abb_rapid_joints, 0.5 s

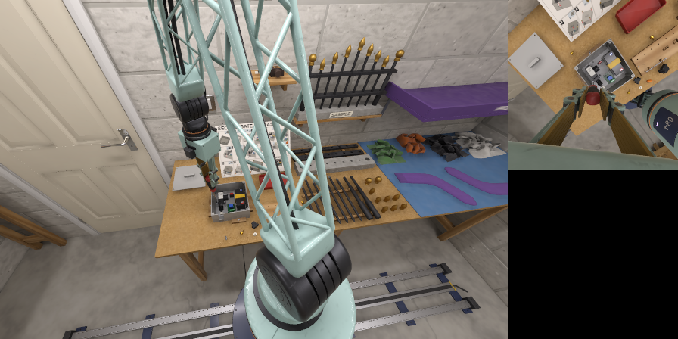R joints 15 24 139 0 17 -108, 497 -123 1050, 0 0 -100, -100 -5 0, 32. Torso joints 223. Base. Head -51 47. Camera 31 149 1652, 43 -53 -73, -77 -63 0
MoveAbsJ [14.7,24.1,139.2,-0.3,17.0,-107.5], vmax, fine, tool0;
g_MoveTo 31.8;
Set_torso [223.2];
Set_base [0.0,0.0,0.0];
Set_head [-50.6,47.0];

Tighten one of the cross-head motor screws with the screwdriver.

MoveAbsJ [14.8,24.7,139.4,0.0,16.0,-89.4], vmax, fine, tool0;
g_MoveTo 0.3;
Set_base [0.1,0.2,0.0];
